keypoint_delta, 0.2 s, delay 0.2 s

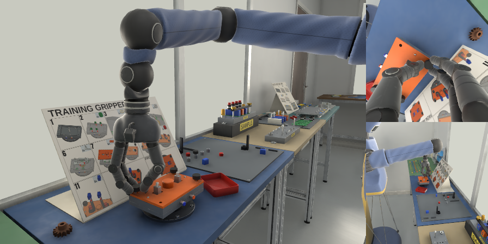R -115 263 576, -4 100 0, -99 -4 9, 10, tips 0 -17 177, 15 16 178, -15 14 178. Base. Camera 342, 0 19 98, 100 1 0

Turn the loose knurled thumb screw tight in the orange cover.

R500499500507501500492500501t500495501i500505500m500505500 B500500500
